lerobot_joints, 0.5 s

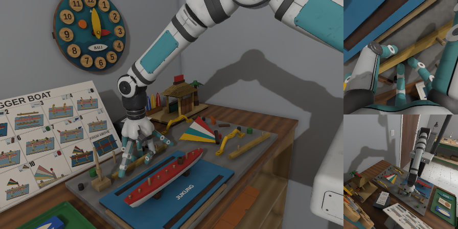R joints -16 48 82 0 50 13, 663 168 34, 0 0 -100, 100 4 0, 32, tips 0 -24 147, 113 -36 129, 14 19 146, -14 19 146, -113 -36 129. Torso joints 661. Base. Camera 119 589 432, 64 -69 -35, -75 -66 -6
{"j1.pos": -15.5, "j2.pos": 47.9, "j3.pos": 81.9, "j4.pos": -0.1, "j5.pos": 50.2, "j6.pos": 13.4, "grip.pos": 20, "thumb_x.pos": 0.0, "thumb_y.pos": -24.0, "thumb_z.pos": 146.6, "index_x.pos": 112.9, "index_y.pos": -36.3, "index_z.pos": 128.8, "middle_x.pos": 14.0, "middle_y.pos": 19.3, "middle_z.pos": 146.3, "ring_x.pos": -14.1, "ring_y.pos": 19.3, "ring_z.pos": 146.4, "little_x.pos": -112.7, "little_y.pos": -36.5, "little_z.pos": 129.4, "t1.pos": 660.5, "forward.pos": 0.0, "left.pos": 0.0, "turn_left.pos": 0.0}

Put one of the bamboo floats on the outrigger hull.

{"j1.pos": -15.5, "j2.pos": 47.9, "j3.pos": 81.9, "j4.pos": -0.1, "j5.pos": 50.2, "j6.pos": 13.3, "grip.pos": 13, "thumb_x.pos": 0.0, "thumb_y.pos": -17.2, "thumb_z.pos": 146.7, "index_x.pos": 113.0, "index_y.pos": -36.2, "index_z.pos": 128.7, "middle_x.pos": 10.3, "middle_y.pos": 14.5, "middle_z.pos": 146.4, "ring_x.pos": -11.1, "ring_y.pos": 15.3, "ring_z.pos": 146.4, "little_x.pos": -113.0, "little_y.pos": -36.5, "little_z.pos": 129.3, "t1.pos": 660.5, "forward.pos": 0.0, "left.pos": 0.0, "turn_left.pos": 0.0}
